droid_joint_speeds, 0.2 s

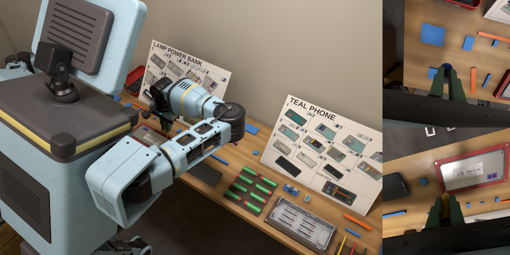R joints 108 20 -99 107 85 -80 -92, 413 -35 112, 0 1 -100, 1 100 1, 13. L joints 77 61 -65 113 74 -91 48, 434 318 88, 0 0 -100, -1 -100 0, 10. Torso joints 453. Base. Camera -218 -632 1075, 54 40 -75, 59 -81 -1

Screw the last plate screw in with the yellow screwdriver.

[0.04, -0.04, -0.06, -0.10, 0.01, 0.05, -2.10, 1.00, 0.00, 0.00, 0.00, 0.00, 0.00, 0.00, 0.00, 0.99, 0.001, 0.000, 0.000, 0.00]
